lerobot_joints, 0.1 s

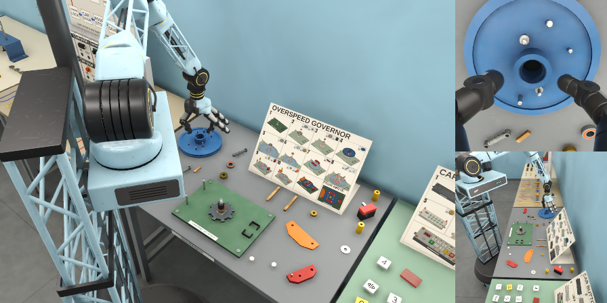R joints -85 74 -24 91 56 28 37, 317 627 79, 0 0 -100, 98 -19 0, 61, tips 0 -43 176, 30 124 157, 0 41 178, -30 125 157. Torso joints 812. Base. Camera 132 -741 1151, 17 73 -66, 97 -22 0
{"j1.pos": -85.1, "j2.pos": 73.9, "j3.pos": -23.6, "j4.pos": 90.6, "j5.pos": 55.6, "j6.pos": 27.7, "j7.pos": 36.9, "grip.pos": 40, "thumb_x.pos": 0.0, "thumb_y.pos": -43.3, "thumb_z.pos": 175.6, "index_x.pos": 30.3, "index_y.pos": 124.4, "index_z.pos": 157.0, "middle_x.pos": 0.0, "middle_y.pos": 40.9, "middle_z.pos": 177.8, "ring_x.pos": -30.3, "ring_y.pos": 124.8, "ring_z.pos": 157.0, "t1.pos": 812.0, "forward.pos": 0.0, "left.pos": 0.0, "turn_left.pos": 0.0}

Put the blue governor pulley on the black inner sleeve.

{"j1.pos": -85.3, "j2.pos": 74.6, "j3.pos": -24.0, "j4.pos": 90.2, "j5.pos": 56.8, "j6.pos": 27.8, "j7.pos": 36.0, "grip.pos": 40, "thumb_x.pos": 0.0, "thumb_y.pos": -43.6, "thumb_z.pos": 175.4, "index_x.pos": 30.3, "index_y.pos": 125.2, "index_z.pos": 157.2, "middle_x.pos": 0.0, "middle_y.pos": 41.1, "middle_z.pos": 177.6, "ring_x.pos": -30.3, "ring_y.pos": 125.1, "ring_z.pos": 156.3, "t1.pos": 811.4, "forward.pos": 0.0, "left.pos": 0.0, "turn_left.pos": 0.0}
